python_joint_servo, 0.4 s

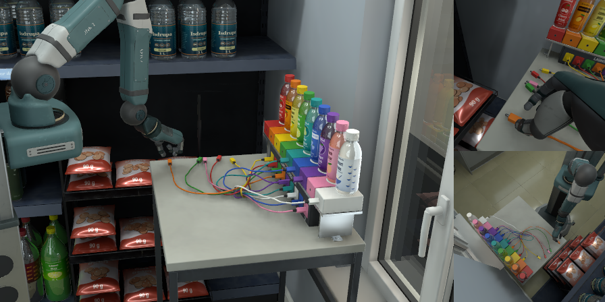R joints -14 46 139 -48 42, 466 133 47, 12 44 -89, 95 -32 -4, 10, tips 15 29 124, 15 65 126, 6 44 74. Torso joints 733. Base. Camera -174 -1384 752, 45 80 -39, 87 -48 1
arm.servo_j([-0.238, 0.799, 2.426, -0.834, 0.734])
arm.gripper.move(0.010)
arm.move_thumb(0.015, 0.029, 0.124)
arm.move_index(0.015, 0.065, 0.126)
arm.move_middle(0.006, 0.044, 0.074)
torso.move(0.733)
base.move(0.000, 0.000, 0.000)

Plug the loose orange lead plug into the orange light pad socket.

arm.servo_j([-0.243, 0.868, 2.395, -0.888, 0.771])
arm.move_middle(0.006, 0.043, 0.074)
